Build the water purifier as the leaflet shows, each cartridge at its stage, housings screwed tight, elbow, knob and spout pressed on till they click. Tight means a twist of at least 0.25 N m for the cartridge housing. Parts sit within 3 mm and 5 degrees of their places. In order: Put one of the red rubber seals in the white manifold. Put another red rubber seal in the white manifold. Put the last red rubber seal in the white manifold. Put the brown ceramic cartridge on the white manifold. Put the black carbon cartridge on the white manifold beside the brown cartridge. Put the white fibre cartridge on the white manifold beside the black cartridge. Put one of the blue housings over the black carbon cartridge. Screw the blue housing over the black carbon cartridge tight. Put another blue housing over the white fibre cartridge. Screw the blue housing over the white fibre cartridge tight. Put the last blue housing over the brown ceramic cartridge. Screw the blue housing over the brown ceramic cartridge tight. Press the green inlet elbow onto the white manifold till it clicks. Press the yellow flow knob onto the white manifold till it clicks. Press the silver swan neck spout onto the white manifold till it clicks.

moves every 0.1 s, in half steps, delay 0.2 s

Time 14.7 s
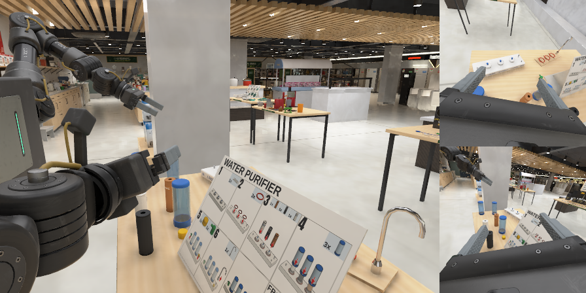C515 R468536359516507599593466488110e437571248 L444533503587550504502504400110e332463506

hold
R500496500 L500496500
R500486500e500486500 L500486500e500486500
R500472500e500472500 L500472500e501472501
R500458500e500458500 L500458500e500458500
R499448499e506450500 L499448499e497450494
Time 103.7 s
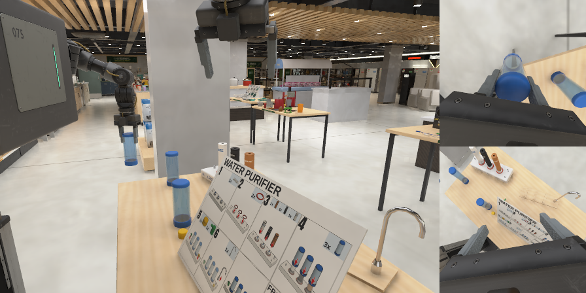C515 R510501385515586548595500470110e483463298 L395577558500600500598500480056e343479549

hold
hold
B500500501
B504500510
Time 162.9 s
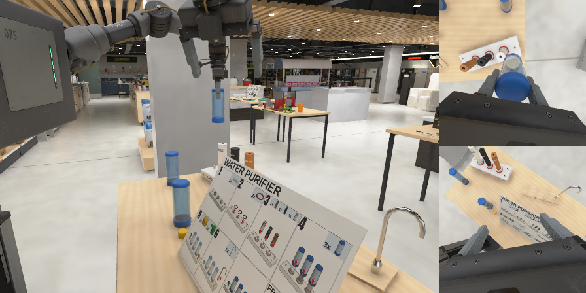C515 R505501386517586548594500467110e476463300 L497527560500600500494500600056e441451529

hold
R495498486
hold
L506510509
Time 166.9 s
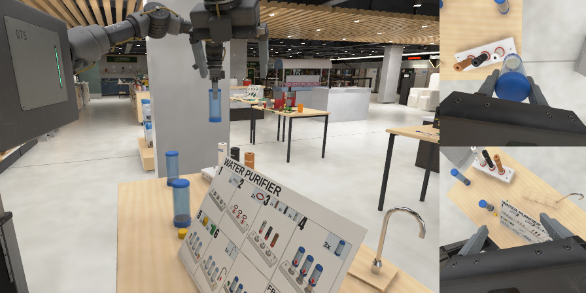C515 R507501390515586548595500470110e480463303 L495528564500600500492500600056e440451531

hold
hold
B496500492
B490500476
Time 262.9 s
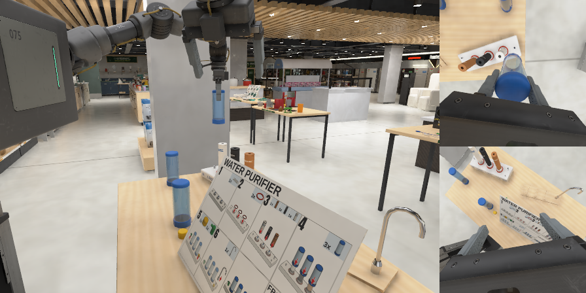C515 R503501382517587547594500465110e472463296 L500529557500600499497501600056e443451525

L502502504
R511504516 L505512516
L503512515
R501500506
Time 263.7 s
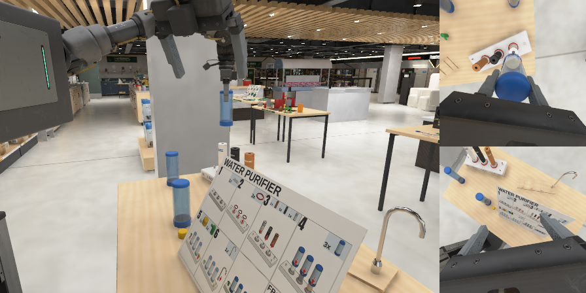C515 R496501371521587545590500457110e458463288 L507528545500600499505501600056e448451519

hold
hold
B501500502
B505500512
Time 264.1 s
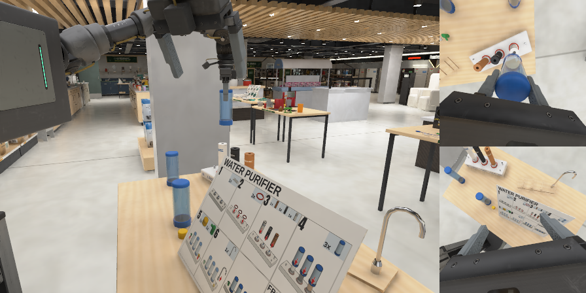C515 R495501370522586545590500457110e458463287 L507528544500600500505500600056e448450519

B512500530
L502502504 B518501544
R508502512 L504508511 B519501546
B514500534
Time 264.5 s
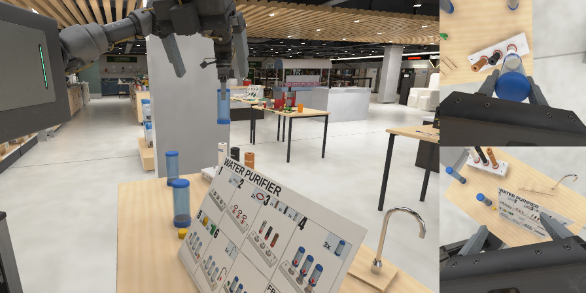C515 R497500373520586547592500460110e464463291 L503526548500600500501500600056e446450521

hold
R490496487 L494488489
hold
hold
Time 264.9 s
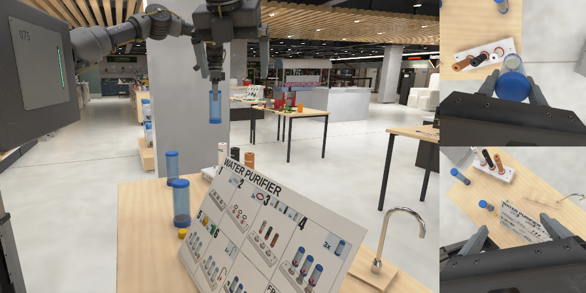C515 R507501391515587547595500470110e481463302 L495529565500600499491501600056e439451530

R503502500
hold
hold
hold
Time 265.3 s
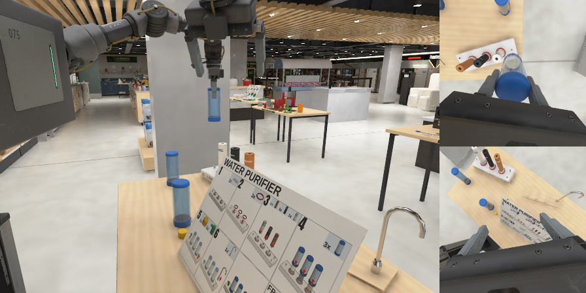C515 R505500387516586548595500469110e480463301 L494526561500600500492500600056e439450529

hold
hold
hold
B497500493
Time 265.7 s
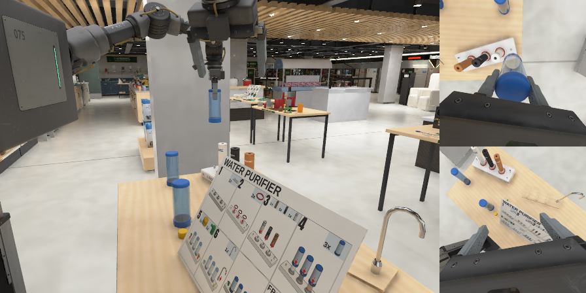C515 R506500388515586548595500469110e480463301 L495527563500600500492500600056e440451529

B490500478
L499498499 B484501461
R491496489 B481501453
L495488487 B484501459
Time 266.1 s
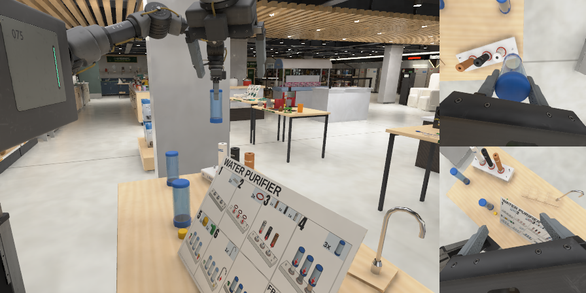C515 R505501386516587547595500467110e476463299 L497528560500600499494501600056e441450527

B490500477
R505502507
R509504517 L506512515
L503510512
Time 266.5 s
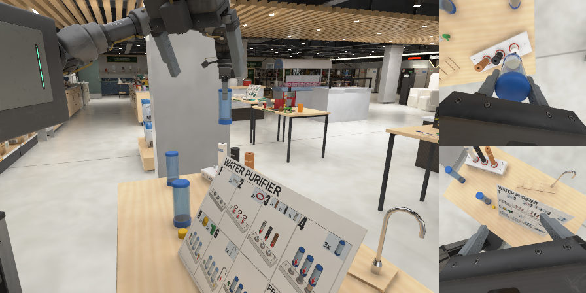C515 R494500367522586546590500457110e457463287 L507526542500600500505500600056e449451518

hold
hold
hold
hold
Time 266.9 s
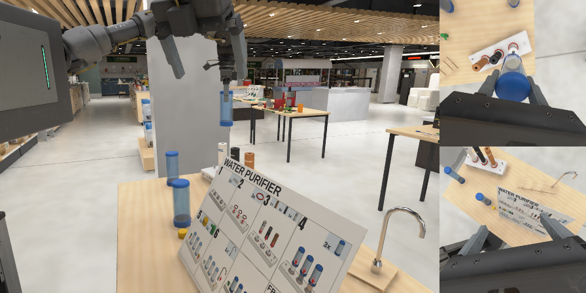C515 R496501371521587545590500457110e458464287 L507528545500600499505501600056e448451519

hold
hold
hold
B501500503
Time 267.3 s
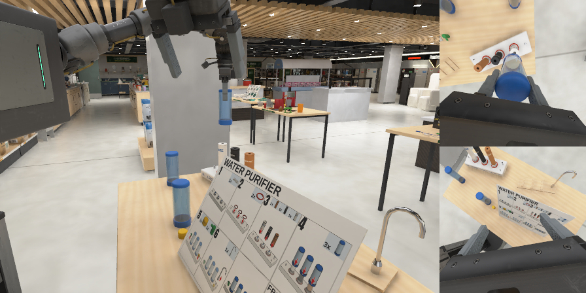C515 R495501369522586546590500457110e458463287 L507527544500600500505500600056e448450519

B507500516
B514500533
R506502505 L503504505 B519501546
L504508511 B518501545
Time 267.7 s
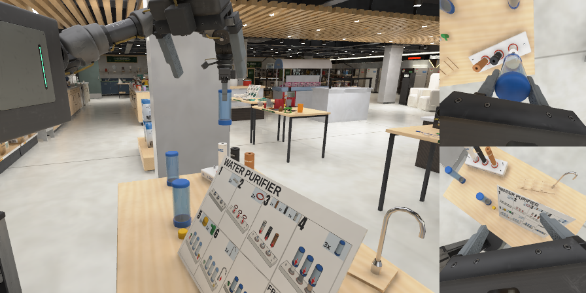C515 R496500371521586546591500459110e461463289 L505527546500600500503500600056e447450520

R503502511 L502506510 B512500530
L496496499
R487494484 L492486486
hold
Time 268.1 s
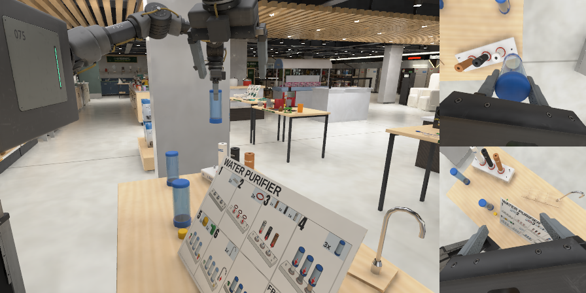C515 R507501390515587548595500470110e480464302 L495529564500600499492501600056e439450530

hold
L506504503
hold
hold
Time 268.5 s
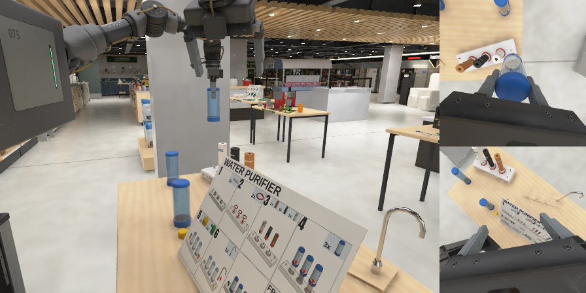C515 R505500387516586548595500470110e480463301 L493526561500600500492500600056e439450529

hold
hold
hold
hold
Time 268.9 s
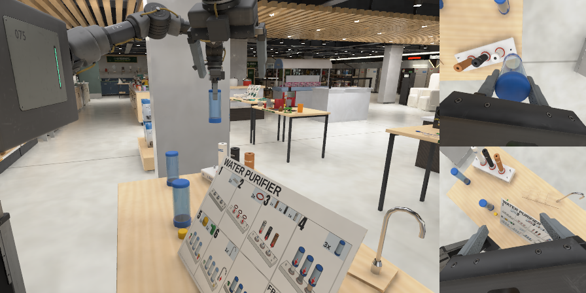C515 R506501389515587548595500470110e480464301 L495528563500600499492501600056e439450529

B496500490
B489500474
L499496496 B483501458
R490496487 B481501453
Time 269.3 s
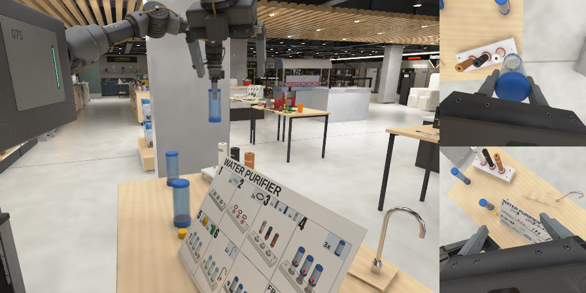C515 R505501387516586548595500469110e478464300 L495528562500600500492500600056e439450529

B485501462
B492500481
R508502509
R511504519 L507514518
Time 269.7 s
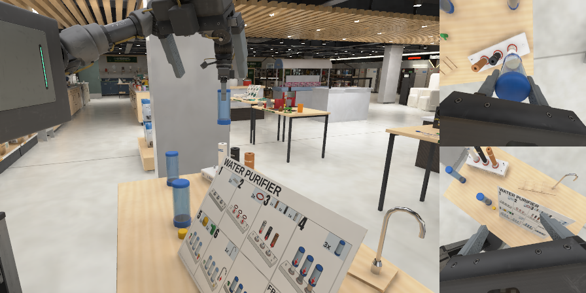C515 R495500369522586546591500458110e459464288 L506526544500600500504500600056e448450519

L503510512
hold
hold
hold
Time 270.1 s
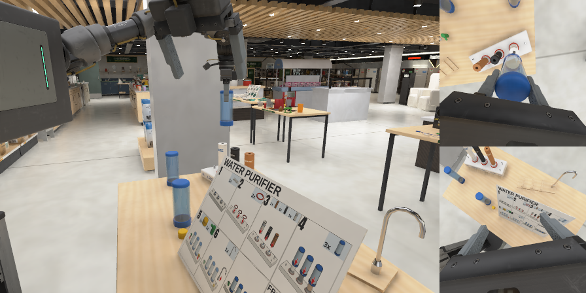C515 R496501371521587545590500457110e458464287 L508529545500600499505501600056e448451518

L500496497
hold
hold
hold
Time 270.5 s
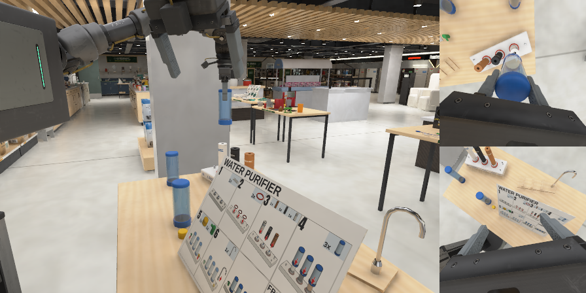C515 R494501369522586546590500457110e458464287 L506527543500600500505500600056e448450518

B502500505
B508500519
L500498500 B515500536
R507502508 L502504507 B519501546
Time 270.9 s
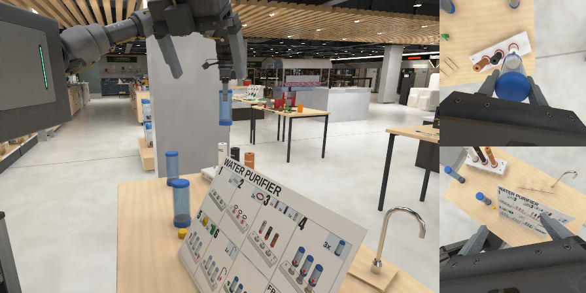C515 R495501370521586546591500458110e459464288 L506527545500600500504500600056e447450519

B517501543
B511500527
hold
R489494483 L493486484
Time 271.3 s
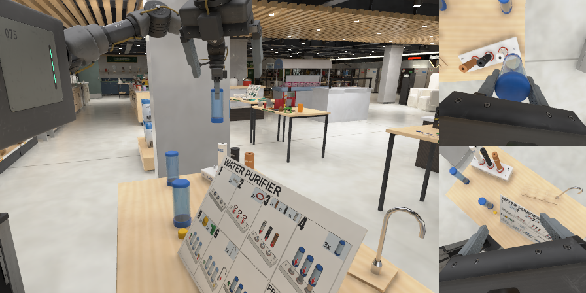C515 R505501386516586548595500468110e477464300 L496528561500600500493500600056e440450528

L495486483
hold
hold
hold
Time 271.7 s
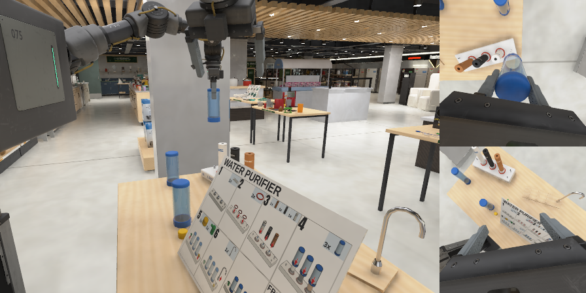C515 R505500387516586548595500470110e480464301 L493526562500600500492500600056e439450529

L500502506
R494498497
hold
hold
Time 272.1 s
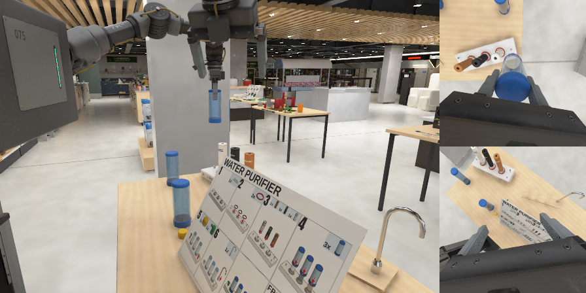C515 R506501389515587548595500469110e480464301 L495528563500600499492501600056e439450529

B499500498
B495500488
B487500470
R494498494 L497496494 B481501456
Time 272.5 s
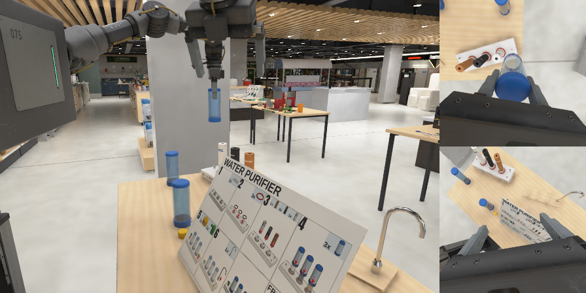C515 R505501387516586548595500469110e479464301 L495527561500600500492500600056e439450529

B481501453
B486501465
hold
R510504513 L506508512
